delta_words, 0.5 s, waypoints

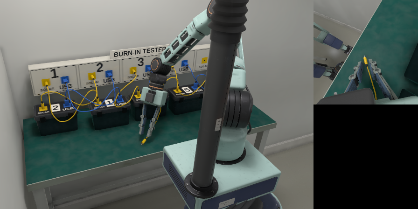R -19 745 1008, -19 89 -41, -91 -1 42, 24. Camera 795, 2 52 85, 100 -4 0

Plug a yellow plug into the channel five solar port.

R left 4 down 28 near 11 tipaway 0
